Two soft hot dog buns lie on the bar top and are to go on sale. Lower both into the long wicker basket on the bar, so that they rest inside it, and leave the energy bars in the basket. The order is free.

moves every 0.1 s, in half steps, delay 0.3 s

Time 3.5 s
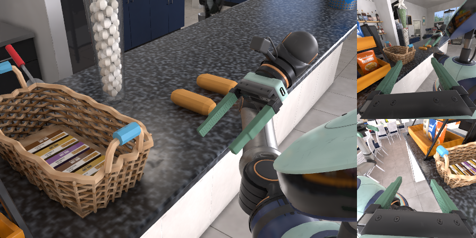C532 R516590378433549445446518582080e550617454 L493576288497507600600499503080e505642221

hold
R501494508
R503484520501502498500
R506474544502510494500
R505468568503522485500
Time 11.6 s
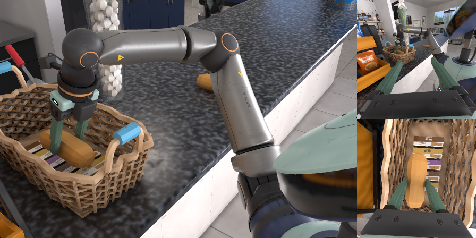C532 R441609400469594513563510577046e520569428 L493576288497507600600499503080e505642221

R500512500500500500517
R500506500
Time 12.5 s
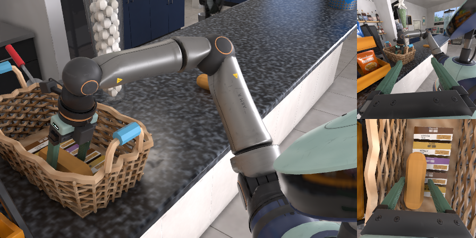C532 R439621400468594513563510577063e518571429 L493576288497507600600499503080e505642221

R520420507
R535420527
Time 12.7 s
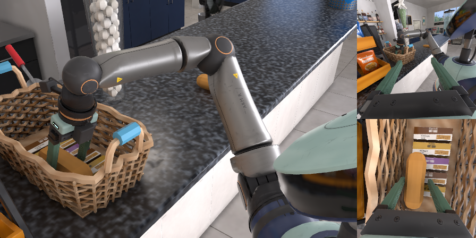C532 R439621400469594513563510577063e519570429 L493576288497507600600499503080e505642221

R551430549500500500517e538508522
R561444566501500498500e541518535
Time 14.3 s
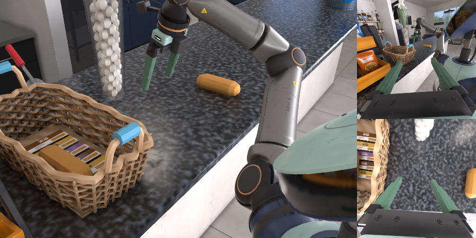C532 R488596452474594520560499580080e562580439 L493576288497507600600499503080e505643221

R572518579506500495500
R573518580506498495500
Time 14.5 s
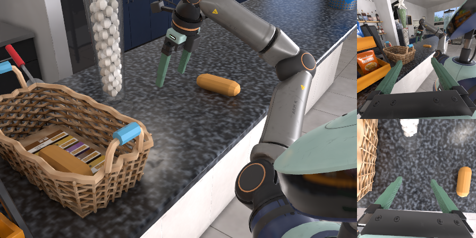C532 R496598461475594522559497580080e567584439 L493576288497507600600499503080e505642221

R572518579506498495500
R571518576506500495500
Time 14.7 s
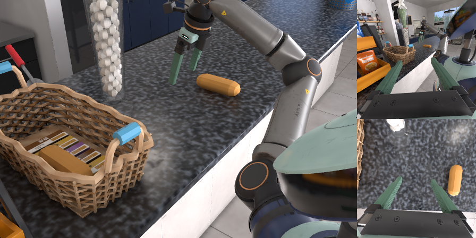C532 R502600467477594524559494581080e571587440 L493576288497507600600499503080e505642221

R573516577505500496500
R568516574504498498500
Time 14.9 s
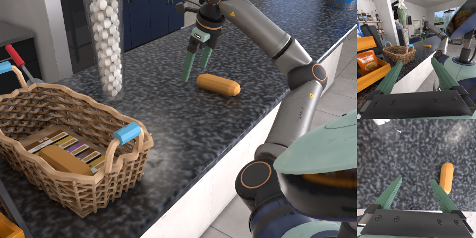C532 R512602478479594526558491581080e575591439 L493576288497507600600499503080e505642221

R562516567504500498500
R547512551
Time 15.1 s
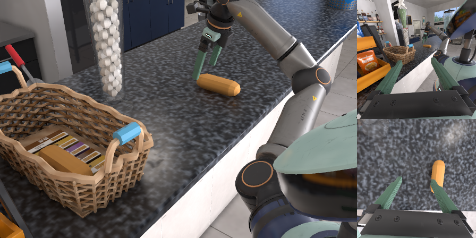C532 R520604486480594527558489581080e577593439 L493576288497507600600499503080e505642221

R531506532
R513502517
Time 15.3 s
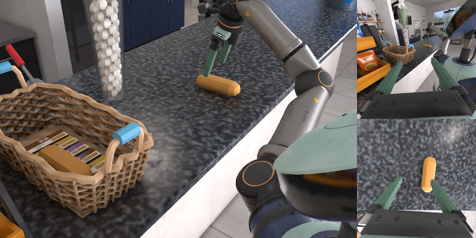C532 R527606494480594528557488581080e579595439 L493576288497507600600499503080e505642221

R504500505
hold
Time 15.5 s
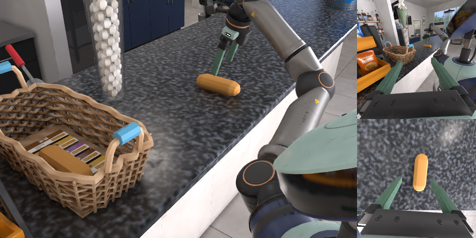C532 R533608500481594529557487581080e579595439 L493576289497507600600499503080e505642221

hold
R496512505
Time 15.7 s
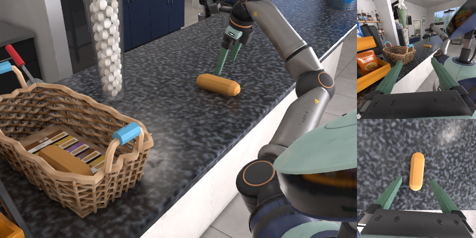C532 R535608502481594529557487581080e579595439 L493576288497507600600499503080e505642221

R494528508
R491546513
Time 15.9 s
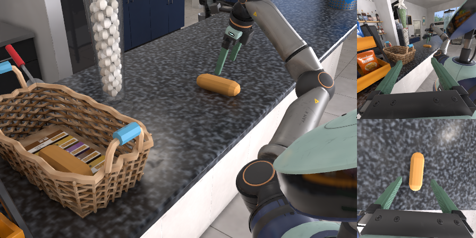C532 R535608502481594529557486581080e579595439 L493576288497507600600499503080e505642221

R487558518
R487560518
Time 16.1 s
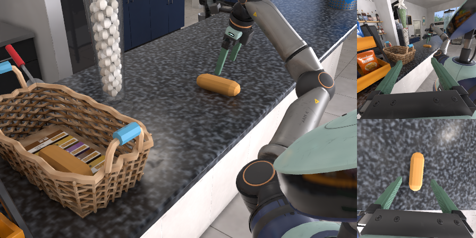C532 R535608502481594529557486581080e580596439 L493576288497507600600499503080e505642221

R488554516e500534510
R492540511
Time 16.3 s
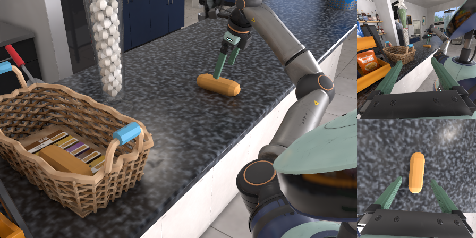C532 R534614504481594529558486581080e580598440 L493576288497507600600499503080e505642221

R494528508500500500466
R496518505
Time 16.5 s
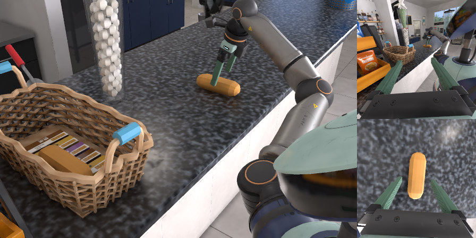C532 R532621506481594529558486581080e581602441 L493576288497507600600499503080e505642221

R498510503
hold
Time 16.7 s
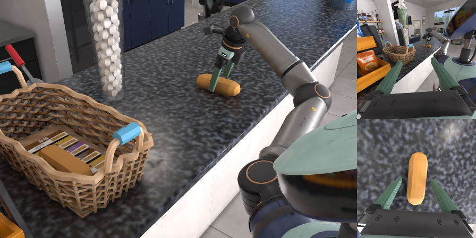C532 R531625507481594529558486581080e581605442 L493576289497507600600499503080e505642221

hold
hold
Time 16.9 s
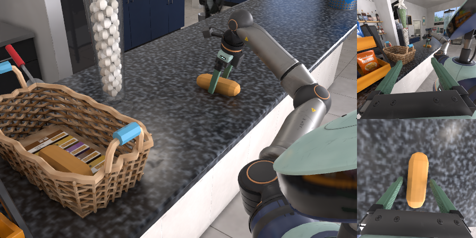C532 R531628508481594529558486581070e581606442 L493576288497507600600499503080e505642221

hold
hold
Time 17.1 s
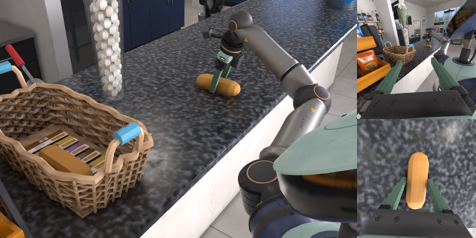C532 R531628508481594529558486581052e581606442 L493576288497507600600499503080e505642221

hold
R502482497
R505460494
R505434489
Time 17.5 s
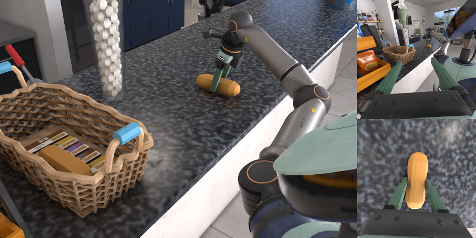C532 R531628508481594529558486581046e581606442 L493576288497507600600499503080e505642221

R504416484
R495412472
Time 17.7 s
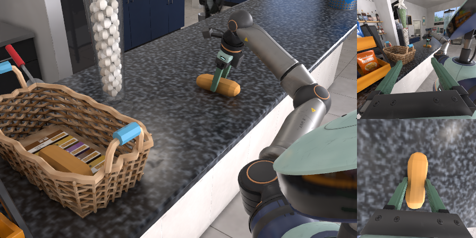C532 R531627508481594529558486581046e580606442 L493576289497507600600499503080e505642221

R485424462
R480448463
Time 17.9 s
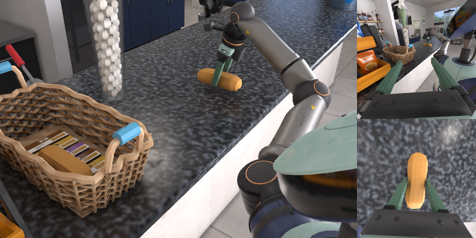C532 R532620507481594529558486581046e579602441 L493576289497507600600499503080e505642221

R481472469
R488490482
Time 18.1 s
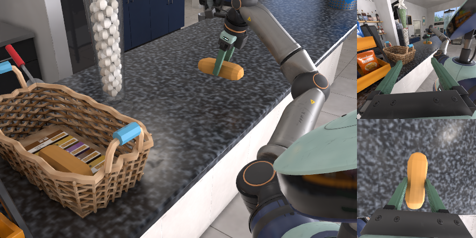C532 R531610504481594529557486581046e577596440 L493576288497507600600499503080e505642221

hold
hold
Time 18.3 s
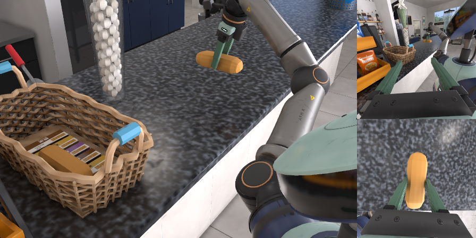C532 R529604500481594530557486581046e576592439 L493576288497507600600499503080e505642221

hold
R487498488
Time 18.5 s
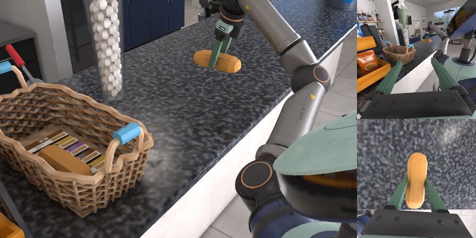C532 R528603497481594529557486581046e576591439 L493576288497507600600499503080e505642221

R474496471
R456492451500502500500e495498504
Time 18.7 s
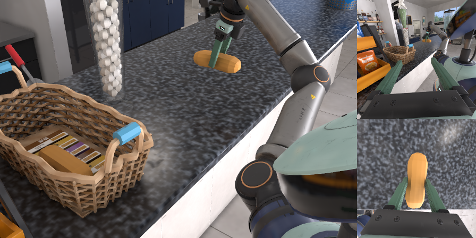C532 R528603497481594529557486581046e576591439 L493576288497507600600499503080e505642221

R444490435
R433488425499502502500
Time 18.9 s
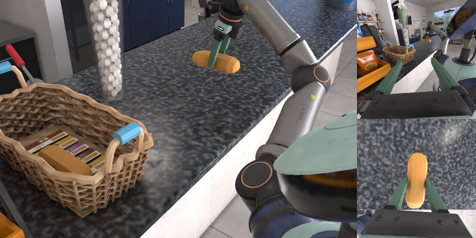C532 R526602496481594529557486581046e576591439 L493576289497507600600499503080e505642221

R431488421496502502500
R430488420495502504500
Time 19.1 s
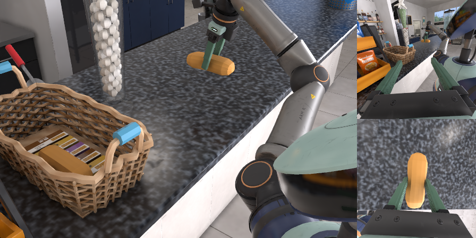C532 R520601490481594530558486580046e576591439 L493576288497507600600499503080e505642221

R428488421495502504500
R428488421495502504500
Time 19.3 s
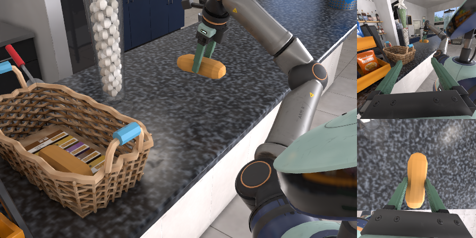C532 R515600483481594530559486580046e574590439 L493576289497507600600499503080e505642221

R428488419495500504500
R428488419496500505500
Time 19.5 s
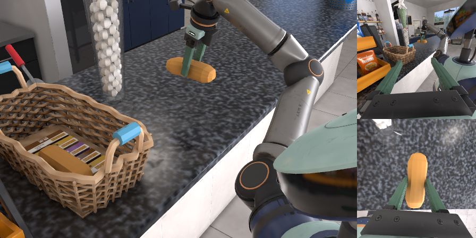C532 R506599473481594528560488579046e571587439 L493576288497507600600499503080e505642221

R428488419496502505500
R428488421495502504500
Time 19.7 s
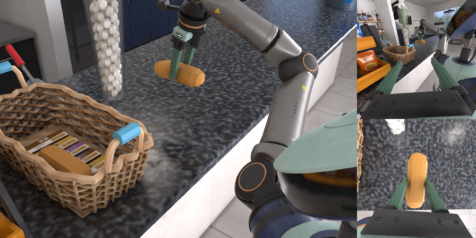C532 R500597466480594527560490579046e567584439 L493576289497507600600499503080e505642221

R428490421495502504500
R430492423495502504500
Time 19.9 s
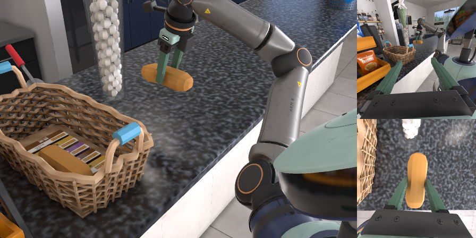C532 R490596455479594526561492579046e563580438 L493576289497507600600499503080e505642221

R430494420495502504500
R427494420496502505500e442468475
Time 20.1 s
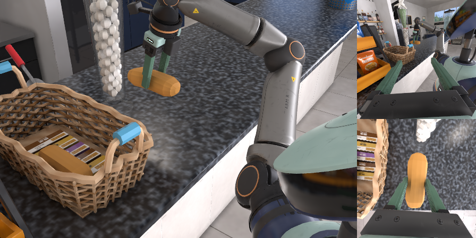C532 R484595448479594525561493579046e558575436 L493576289497507600600499503080e505642221

R428496421496502505500e435480480
R428500421496502505500e430486481
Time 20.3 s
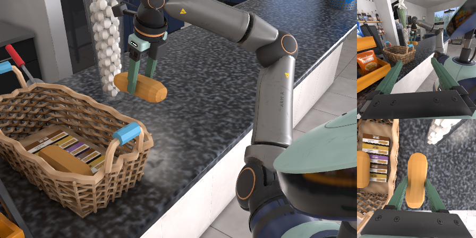C532 R474594438478595524562495578046e552570433 L493576289497507600600499503080e505642221

R431506425496502505500e428492483
R442528441e442502495
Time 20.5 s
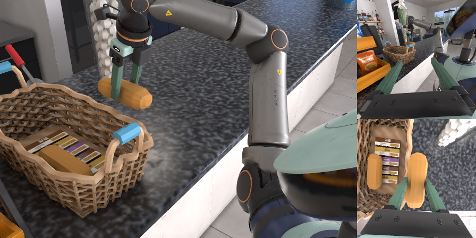C532 R468593431477595523563496578046e546566430 L493576288497507600600499503080e505642221

R456554458e460510504
R476568482
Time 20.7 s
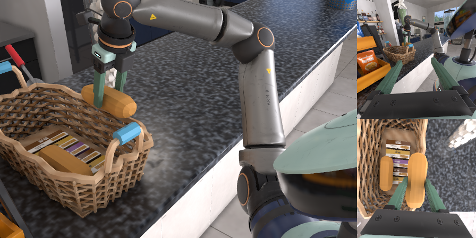C532 R459594420476595522564498577046e538564428 L493576288497507600600499503080e505642221

R490572497
R495572504497498500500
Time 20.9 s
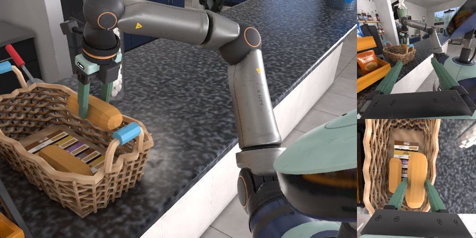C532 R454596415476594522564499577046e531564427 L493576288497507600600499503080e505642221

R496570505
R496558505
